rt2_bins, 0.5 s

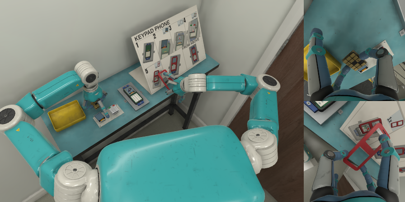R 470 -133 69, 58 21 -79, 42 -90 8, 42, tips 0 -28 123, 75 0 121, 0 28 123, -75 0 121. L 453 231 44, 0 0 -100, 51 -86 0, 33, tips 0 23 111, 88 0 115, 0 -23 111, -88 0 115. Base. Camera -126 124 855, 56 -15 -82, -20 -98 4

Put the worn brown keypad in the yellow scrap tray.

0 128 128 128 128 128 128 201 128 128 128 128 128 128 128 128 128 128 128 128 118 207 126 127 127 136 196 128 128 128 129 128 128 128 128 128 125 128 125 128 128 128
